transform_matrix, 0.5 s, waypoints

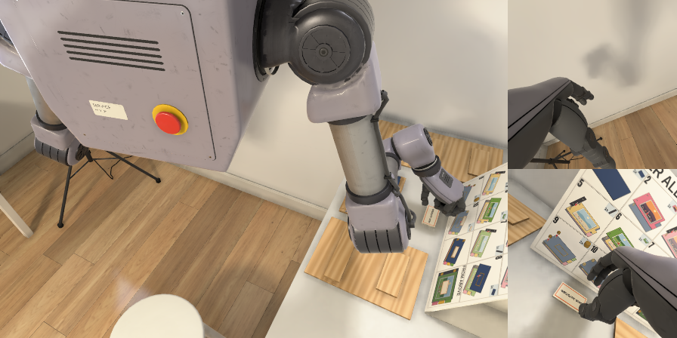R 308 -515 806, 0 0 -100, -21 -98 0, 42, tips 15 19 125, 23 75 126, 5 75 126, -11 40 66, -27 38 59. L 487 386 893, 0 0 -100, -100 0 0, 96, tips 15 12 123, 26 -105 124, 5 -106 125, -16 -106 122, -40 -102 103. Base. Camera -405 -270 1619, 65 23 -73, 29 -96 -5
right matrix: 0.978 -0.210 0.001 0.308 -0.210 -0.978 -0.003 -0.515 0.001 0.003 -1.000 0.806; gripper: 0.042; thumb: 0.015 0.019 0.125; index: 0.023 0.075 0.126; middle: 0.005 0.075 0.126; ring: -0.011 0.040 0.066; little: -0.027 0.038 0.059
left matrix: 0.000 -1.000 0.002 0.487 -1.000 0.000 -0.002 0.386 0.002 -0.002 -1.000 0.893; gripper: 0.096; thumb: 0.015 0.012 0.123; index: 0.026 -0.105 0.124; middle: 0.005 -0.106 0.125; ring: -0.016 -0.106 0.122; little: -0.040 -0.102 0.103
base: 0.000 0.000 0.000

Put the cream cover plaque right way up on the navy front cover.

right matrix: 0.973 -0.229 -0.001 0.321 -0.229 -0.973 0.000 -0.517 -0.001 0.000 -1.000 0.755; index: 0.023 0.074 0.126; middle: 0.005 0.074 0.126
left matrix: 0.001 -1.000 0.002 0.487 -1.000 -0.001 -0.002 0.386 0.002 -0.002 -1.000 0.893
